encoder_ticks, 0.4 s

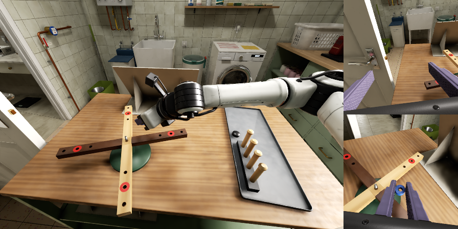R joints 91 40 -92 118 -130 56 57, 549 -33 169, 64 40 -66, 55 -84 1, 23. L joints -7 61 51 134 -104 78 14, 450 397 331, 89 -16 -42, -17 -98 0, 128. Torso joints 342. Base. Camera 152 -25 502, 74 -23 -63, -30 -95 0
3079,2504,1000,3385,567,2690,2697,23,1973,2741,2628,3570,870,2931,2205,128,342,0,0,2048

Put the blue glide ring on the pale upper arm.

3063,2356,995,3309,531,2707,2738,0,1975,2743,2628,3570,871,2931,2207,128,341,0,0,2048
